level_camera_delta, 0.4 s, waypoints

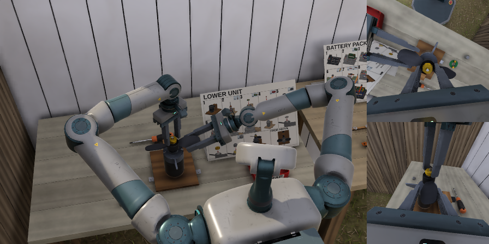R -18 1252 1153, -90 42 -13, -14 0 99, 54. L -81 1211 1143, 0 100 0, -72 0 -69, 44. Camera 2287, -2 70 71, 100 3 0

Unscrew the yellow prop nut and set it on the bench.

R500500500 L500500501500516501460
